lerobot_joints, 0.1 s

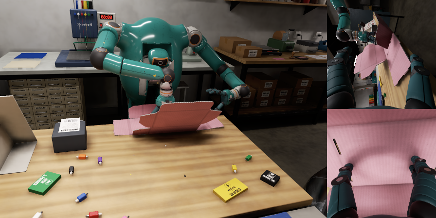R joints 81 33 -80 95 78 -79 -8, 421 -25 16, 1 0 -100, 5 100 0, 126, tips 0 -75 145, 12 74 147, -12 74 147. L joints 0 49 -2 99 128 -68 -89, 354 243 70, 23 -96 -18, -4 18 -98, 126, tips 0 76 146, 12 -74 147, -12 -74 147. Torso joints 485. Base. Camera 1390 -321 564, -87 26 -43, 26 96 5
{"right_j1.pos": 81.4, "right_j2.pos": 32.9, "right_j3.pos": -80.3, "right_j4.pos": 94.6, "right_j5.pos": 78.1, "right_j6.pos": -79.3, "right_j7.pos": -8.2, "right_grip.pos": 100, "right_thumb_x.pos": 0.0, "right_thumb_y.pos": -75.3, "right_thumb_z.pos": 145.4, "right_index_x.pos": 11.5, "right_index_y.pos": 74.1, "right_index_z.pos": 146.7, "right_middle_x.pos": -11.5, "right_middle_y.pos": 73.9, "right_middle_z.pos": 146.6, "left_j1.pos": -0.1, "left_j2.pos": 49.4, "left_j3.pos": -2.0, "left_j4.pos": 99.1, "left_j5.pos": 128.4, "left_j6.pos": -68.0, "left_j7.pos": -89.2, "left_grip.pos": 100, "left_thumb_x.pos": 0.0, "left_thumb_y.pos": 76.2, "left_thumb_z.pos": 145.6, "left_index_x.pos": 11.5, "left_index_y.pos": -74.0, "left_index_z.pos": 146.6, "left_middle_x.pos": -11.5, "left_middle_y.pos": -74.0, "left_middle_z.pos": 146.6, "t1.pos": 484.9, "forward.pos": 0.0, "left.pos": 0.0, "turn_left.pos": 0.0}

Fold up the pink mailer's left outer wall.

{"right_j1.pos": 80.6, "right_j2.pos": 32.6, "right_j3.pos": -81.0, "right_j4.pos": 93.9, "right_j5.pos": 77.4, "right_j6.pos": -78.4, "right_j7.pos": -8.8, "right_grip.pos": 93, "right_thumb_x.pos": 0.0, "right_thumb_y.pos": -62.5, "right_thumb_z.pos": 149.3, "right_index_x.pos": 11.5, "right_index_y.pos": 65.1, "right_index_z.pos": 148.7, "right_middle_x.pos": -11.5, "right_middle_y.pos": 70.4, "right_middle_z.pos": 148.0, "left_j1.pos": 4.6, "left_j2.pos": 50.9, "left_j3.pos": -2.4, "left_j4.pos": 99.2, "left_j5.pos": 128.8, "left_j6.pos": -68.4, "left_j7.pos": -85.1, "left_grip.pos": 100, "left_thumb_x.pos": 0.0, "left_thumb_y.pos": 75.6, "left_thumb_z.pos": 145.9, "left_index_x.pos": 11.5, "left_index_y.pos": -74.1, "left_index_z.pos": 146.5, "left_middle_x.pos": -11.5, "left_middle_y.pos": -74.1, "left_middle_z.pos": 146.5, "t1.pos": 484.1, "forward.pos": 0.0, "left.pos": 0.0, "turn_left.pos": 0.0}
